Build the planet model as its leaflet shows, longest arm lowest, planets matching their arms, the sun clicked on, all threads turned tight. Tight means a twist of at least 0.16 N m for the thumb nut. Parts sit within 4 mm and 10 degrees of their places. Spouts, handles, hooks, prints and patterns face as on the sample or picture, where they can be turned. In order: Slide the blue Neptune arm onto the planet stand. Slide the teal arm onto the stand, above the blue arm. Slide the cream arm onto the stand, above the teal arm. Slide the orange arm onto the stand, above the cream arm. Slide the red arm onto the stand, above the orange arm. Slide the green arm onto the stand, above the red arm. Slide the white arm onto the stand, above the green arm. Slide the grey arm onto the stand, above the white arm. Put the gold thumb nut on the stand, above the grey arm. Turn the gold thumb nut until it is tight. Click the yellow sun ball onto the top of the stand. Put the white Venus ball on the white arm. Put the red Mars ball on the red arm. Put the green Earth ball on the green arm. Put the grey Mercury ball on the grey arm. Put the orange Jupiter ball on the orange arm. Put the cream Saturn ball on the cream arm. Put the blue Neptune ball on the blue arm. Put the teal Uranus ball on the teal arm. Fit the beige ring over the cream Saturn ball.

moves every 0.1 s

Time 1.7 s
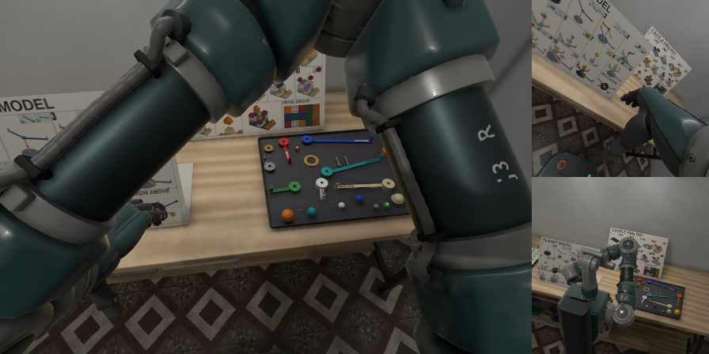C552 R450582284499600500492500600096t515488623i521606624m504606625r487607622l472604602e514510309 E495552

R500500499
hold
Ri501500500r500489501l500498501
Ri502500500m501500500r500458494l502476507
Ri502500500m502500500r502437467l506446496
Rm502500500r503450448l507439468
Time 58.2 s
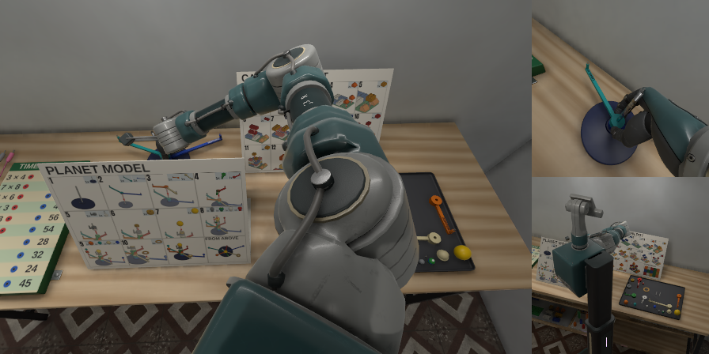C558 R416659376471596494470497595022t515528624i523566625m506565625r490543556l478542551e513576354 E438558

R500499498500497500500
R500499498500493500500
R500499498500491500500
R500499498500492500500
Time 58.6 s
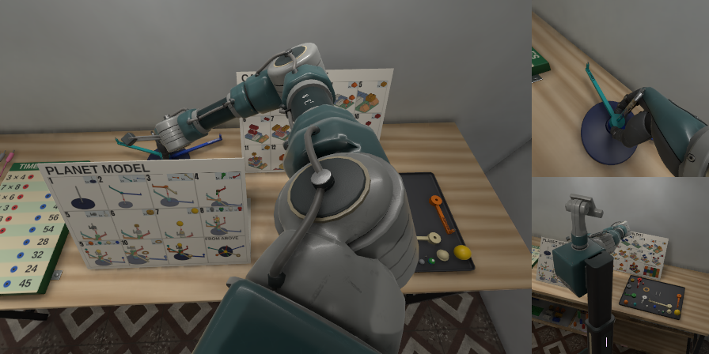C558 R416659376472596492463497593022t515528624i523566625m506565625r490543556l478542551e513576354 E438558

hold
R500499498500498500500
hold
hold
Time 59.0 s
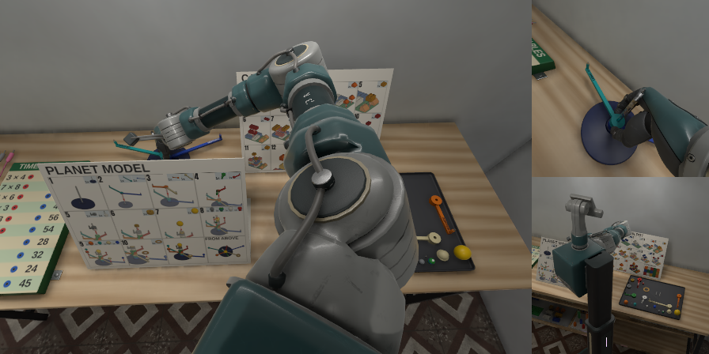C558 R416659376472596491459497591022t515528624i523566625m506565625r490543556l478542551e514575354 E438558

R501498499t500512497i499492498m500494498
R501497499t500504499i500497499m500498499
Rt500499500i500501500m500501500
Rt500499500i500501500m500501500
Rt500498500i499502500m500502500
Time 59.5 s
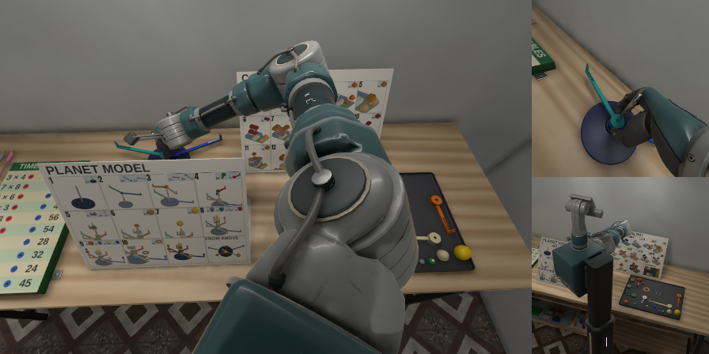C558 R416659376472596491459497591026t515526624i524568625m506567625r490543556l478542551e514575354 E438558

Rt500498500i500502500m500502500
Rt500498500i500502500m500502500
R500498500t500499500i500501500r500499501l500499501
R500496500r500497503
R500491499501500498500r500498506l501498505
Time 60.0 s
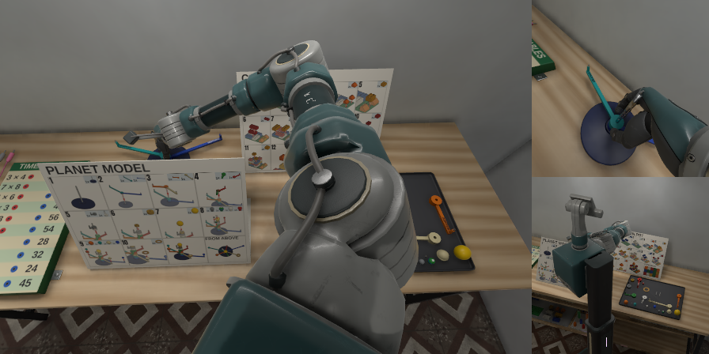C558 R416658376472596491459497591030t515524624i523570625m506569625r490541557l478541552e514575354 E438558

R500485498502500496500l501499504e498491502
R499476497504500492500m500501500r500500503e495487503
R498466497505500489500r500500502l500500502e491483504
R497461497506500487500r500500502
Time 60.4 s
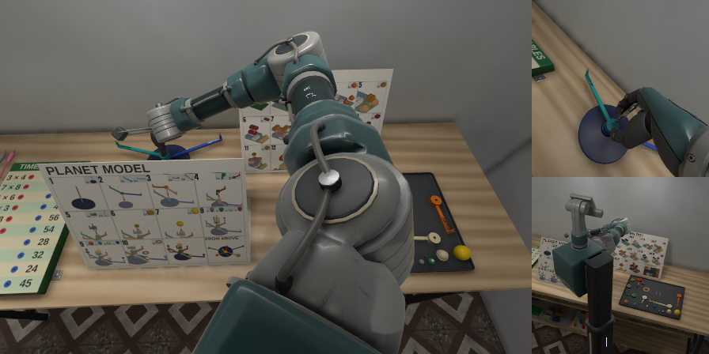C558 R416650376481598495459497591030t515524624i523570625m506570625r490540562l479540556e513570355 E438558

R498463497506501488500r500500502l500500502
R499469497504501490500r500500502l500500502
R499473498502500494500r500500502
R500473499r500500502l500500502
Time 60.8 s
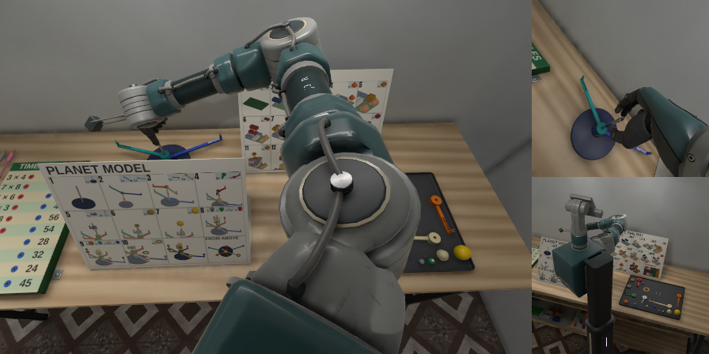C558 R416637376495600501459497591030t515524624i523570625m506570625r490540565l478539558e510565356 E438558

R501469498
R505464495500504500500l501500501
R511460491500508499500e506485502
R518457487500512498500e508484502
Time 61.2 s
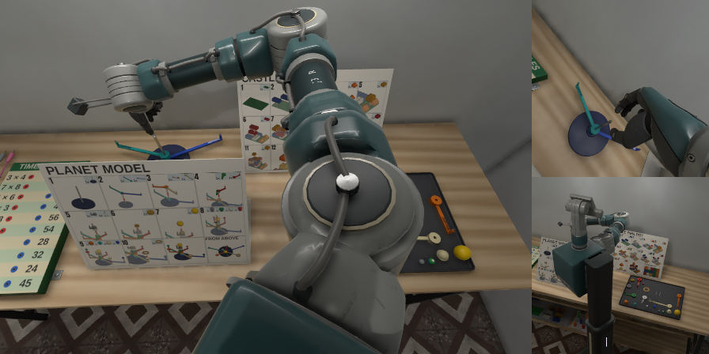C558 R418624374496600501463497593030t515524624i523570625m506570625r490540566l479539560e512561357 E438558

R522454483499514498500e509483502
R524456482499515498500
R522461484499515497500
R518471487499512497500
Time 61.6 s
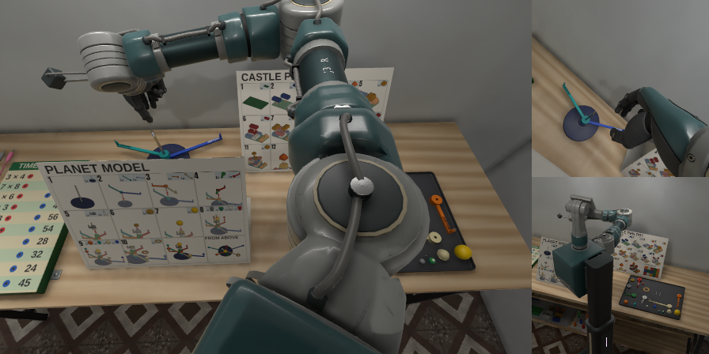C558 R427606368498600501482499598031t515524624i523570625m506570625r490540566l479539560e515554357 E438558

R512481491499509498500
R508491494
R503496497500502500500
hold
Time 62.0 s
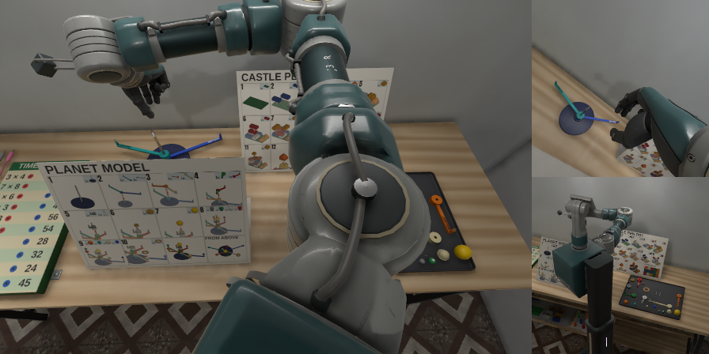C558 R430601366500600500490500599030t515524624i523570625m506570625r490540566l479539560e515553358 E438558

hold
hold
B500500498
R501499498 B500502493
B500504485
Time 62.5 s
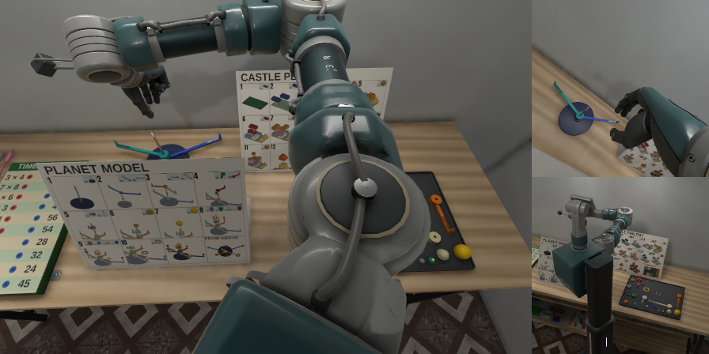C558 R430601366500600500490500600030t515524624i523570625m506570625r490540566l479539560e515553357 E438558

B499507475
B499509466
B500511458
B500513451
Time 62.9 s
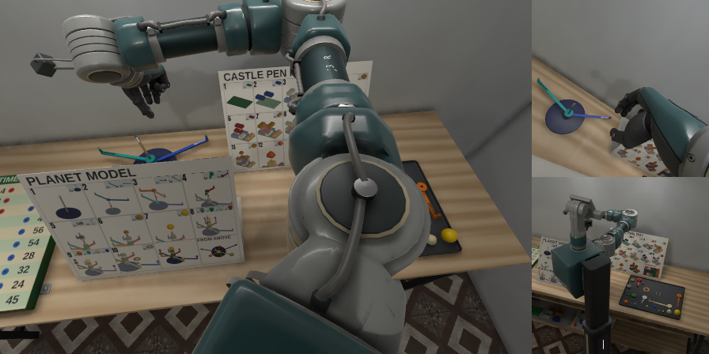C558 R430601366500600500490500600030t515524624i523570625m506570625r490540566l479539560e515553357 E438558

B500515444
B500516437
B501518431
B501519425
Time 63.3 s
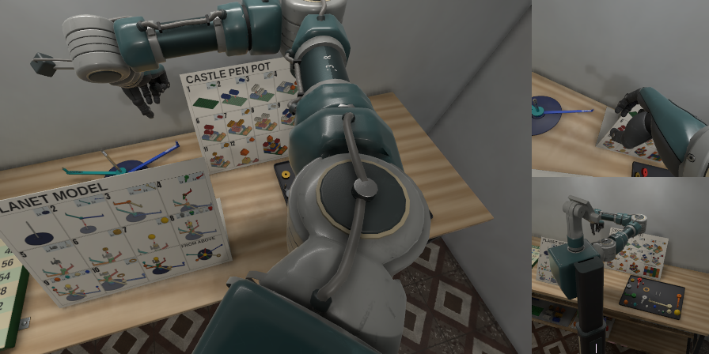C558 R430601366500600500490500600030t515524624i523570625m506570625r490540566l479539560e515553357 E438558

B500521421
B500522417
B500523414
B501523411
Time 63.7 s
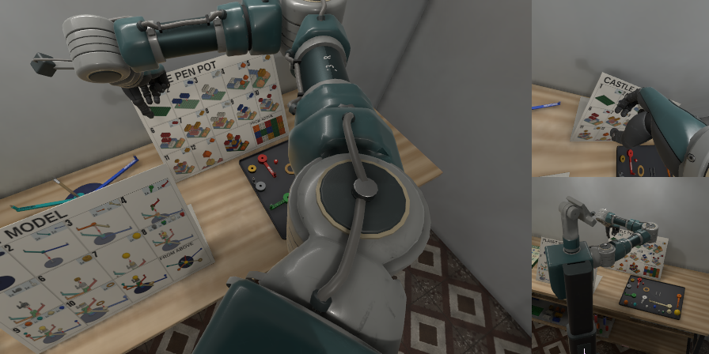C558 R430601366500600500490500600030t515524624i523570625m506570625r490540566l479539560e515553357 E438558

B501523409
B501524409
B501524410
B501524411
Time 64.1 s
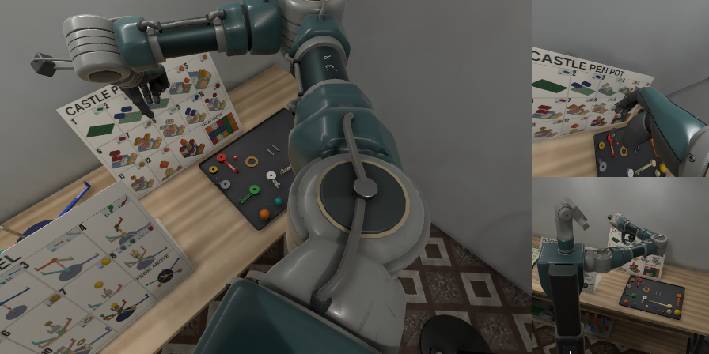C558 R430601366500600500490500600030t515524624i523570625m506570625r490540566l479539560e515553357 E438558

B501523413
B500522415
B500521419
B500519423
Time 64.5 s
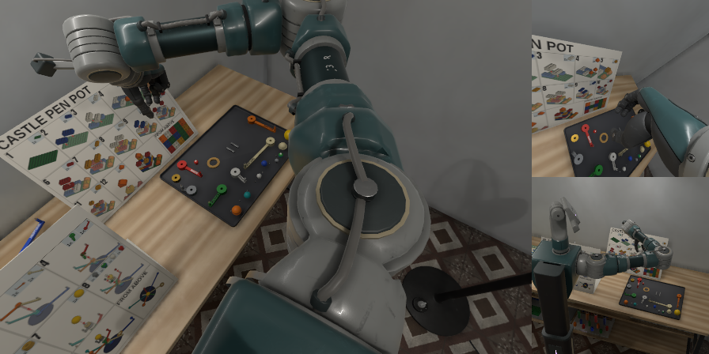C558 R430601366500600500490500600030t515524624i523570625m506570625r490540566l479539560e515553358 E438558

B501518429
B501517435
B500516441
B500514448
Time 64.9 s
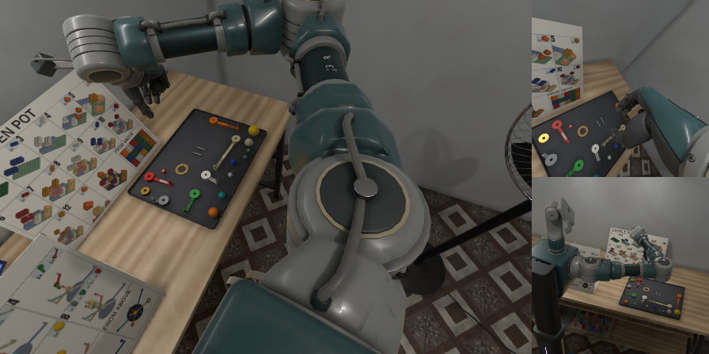C558 R430601366500600500490500600030t515524624i523570625m506570625r490540566l479539560e515553357 E438558

B500512456
B500509464
B499507472
B499505480
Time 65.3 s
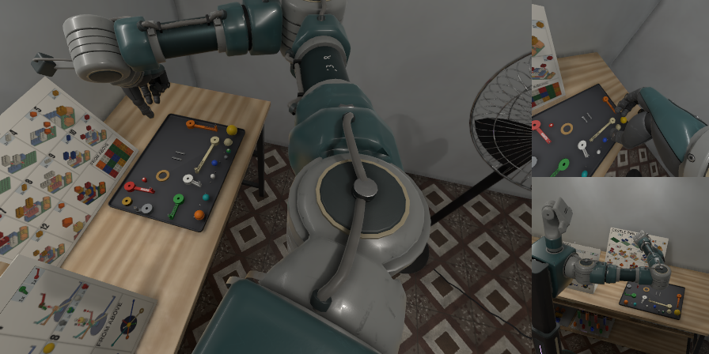C558 R430601366500600500490500600030t515524624i523570625m506570625r490540566l479539560e515553358 E438558

B500503489
hold
hold
hold
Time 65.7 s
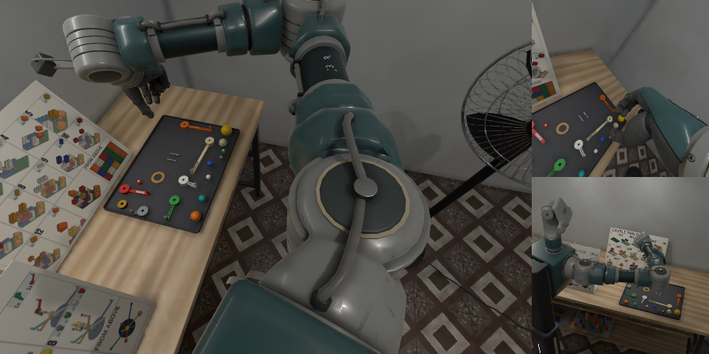C558 R430601366500600500490500600030t515524624i523570625m506570625r490540566l479539560e515553358 E438558

hold
hold
R502504501500503500500
R504511505500506500500
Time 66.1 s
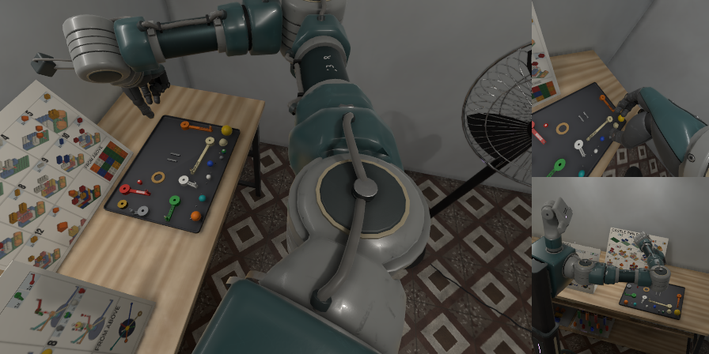C558 R430601366499600500491500600030t515524624i523570625m506570625r490540566l479539560e515553358 E438558

R507521510500511500500
R510527513501515500500
R512532516501518500500
R512534517501519500500
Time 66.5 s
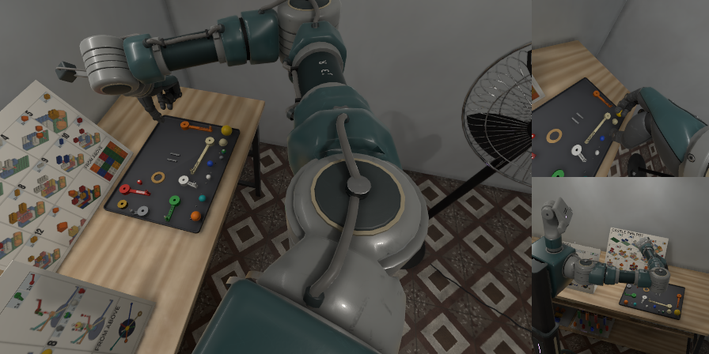C558 R434612372500600500510500599030t515524624i523570625m506570625r490540566l479539560e514557357 E438558

R513535518500520500500
R513535517500520500500
R513535517501520500500e491509499
R512535517501519500500e490511498
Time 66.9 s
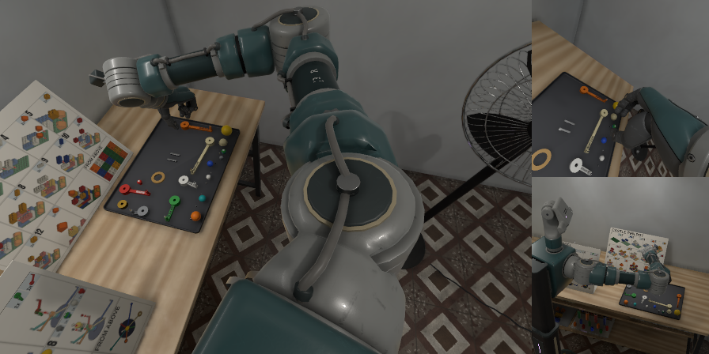C558 R439626379500600500537500593030t515524624i523570625m506570625r490540566l479539560e512561357 E438558

R512535518501519500500e487512498
R513535518500519500500e488515497
R512536518500520500500
R512535518501519500500
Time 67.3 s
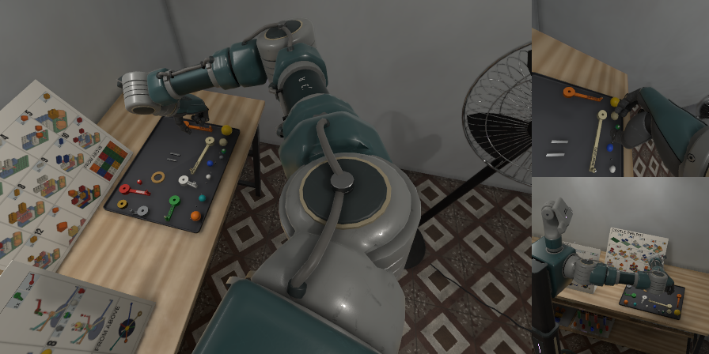C558 R443641387500600500560500580030t515524624i523570625m506570625r490540566l479539560e507567356 E438558

R511535516501518500500
R511531514501516500500
R508525510500512500500
R505517506500507500500
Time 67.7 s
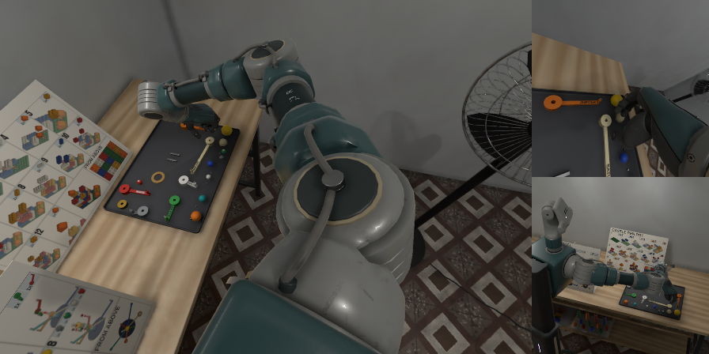C558 R447654393500600500577500564030t515524624i523570625m506570625r490540566l479539560e502573353 E438558

R502508502501503500500
R501502500501501500500
hold
hold
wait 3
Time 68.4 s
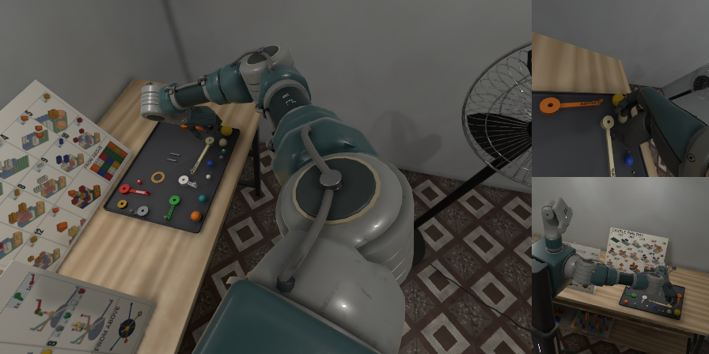C558 R448656394500600500578500562030t515524624i523570625m506570625r490540566l479539560e500575353 E438558

R500506500
R500513502
R501519502
R500519501
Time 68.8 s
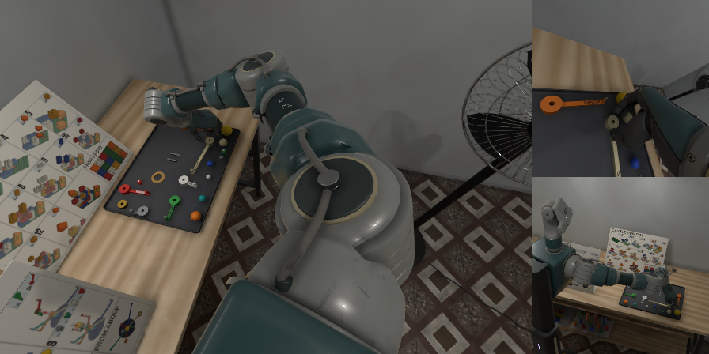C558 R448662395500600500578500562030t515524624i523570625m506570625r490540566l479539560e499577352 E438558

R501517499
R500512499
hold
hold
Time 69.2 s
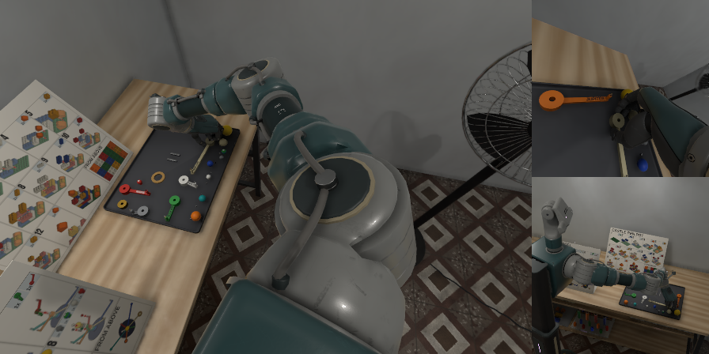C558 R448666395500600500578500562031t515524624i523570625m506570625r490540566l479539560e497580350 E438558

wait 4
R500499499
hold
hold
hold
Rt500504500i500495500m500495500
hold
Ri500495500m500495500
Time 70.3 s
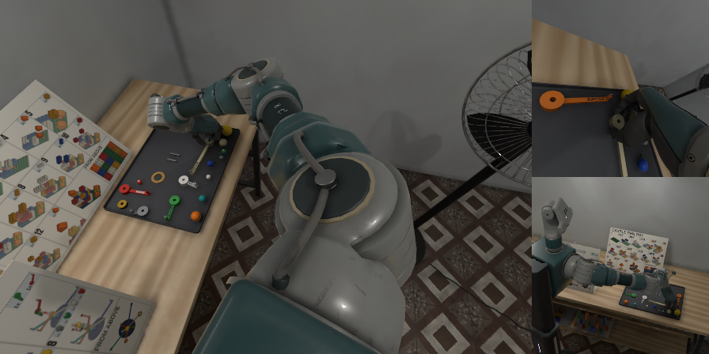C558 R447666395500600500578500562025t515526624i523566626m506567626r490540566l479539560e496580350 E438558

Rt501500500i500499500m500499500
Rt501508499i500497499m500497499r500500499l500500499
Rt501516496i499493498m500494497r500500497l500500497
Rt502520494i499491497m500491496
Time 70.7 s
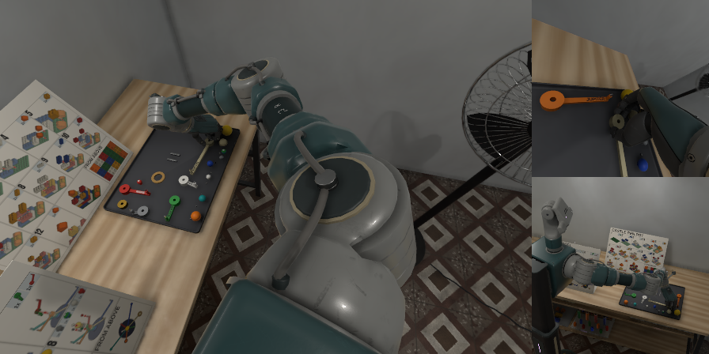C558 R447666395500600500578500562023t515528624i524565625m506566625r490540564l479540558e496580350 E438558

Rr500500497l501500497
Rt501519494i499490497m500490496r500500497
Rr500500497l501501498
Rr500500497l500500498
Rr500500497l500500498
